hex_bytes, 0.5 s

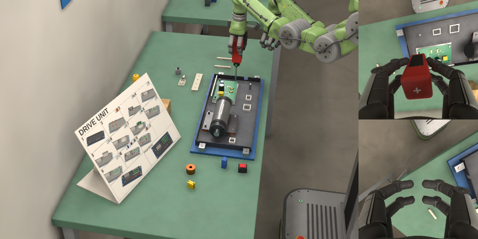R 419 1127 2028, 0 100 0, -68 0 -74, 14, tips 19 -15 131, 18 15 131, -18 15 130, -18 -15 131. L 239 1041 1859, 1 100 2, -39 2 -92, 32, tips 20 22 145, 18 -26 145, -18 -22 146, -18 27 146. Base. Camera 1246, -1 61 79, 100 2 0

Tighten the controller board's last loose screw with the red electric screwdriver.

7FB7FF803800800800E1D8008008008008008008008008008008008007F680E709800800800DD180080080080080D7F27F37FD801800800800800800800
